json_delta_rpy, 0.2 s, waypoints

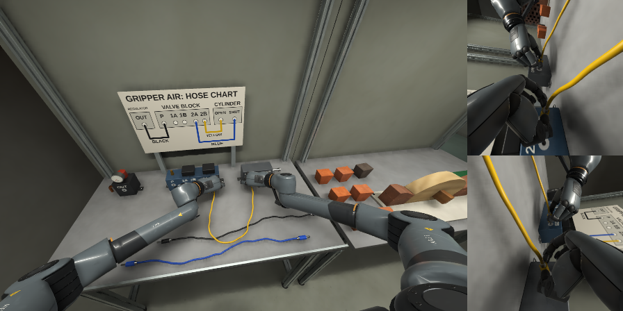R 647 -185 44, 72 1 -70, 17 97 19, 3, tips 17 31 108, 25 57 109, 6 45 63, -14 43 56. L 649 -8 44, 70 -6 -71, -11 98 -19, 3, tips 17 -31 107, 25 -57 109, 6 -45 63, -14 -43 56. Base. Camera 132 -15 651, 76 -13 -63, -17 -99 0

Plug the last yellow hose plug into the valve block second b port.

{"right": {"position": {"x": 8.2, "y": -0.5, "z": -1.2}, "rotation": {"roll": 0.0, "pitch": 0.1, "yaw": -0.1}, "grip": 0.00, "thumb": {"thumb_x": 5.1, "thumb_y": 23.9, "thumb_z": -12.0}, "index": {"index_x": -2.0, "index_y": -24.0, "index_z": -19.0}, "middle": {"middle_x": 0.0, "middle_y": 0.0, "middle_z": -0.1}, "ring": {"ring_x": 0.1, "ring_y": 0.0, "ring_z": -0.1}}, "left": {"position": {"x": 8.3, "y": 0.1, "z": -0.6}, "grip": 0.00, "thumb": {"thumb_x": 3.6, "thumb_y": -19.0, "thumb_z": -9.0}, "index": {"index_x": -1.5, "index_y": 18.5, "index_z": -14.0}, "middle": {"middle_x": 0.0, "middle_y": 0.0, "middle_z": 0.1}, "ring": {"ring_x": -0.1, "ring_y": 0.0, "ring_z": 0.1}}, "base": {"forward": 0.2, "left": 0.0, "turn_left": 0.0}}
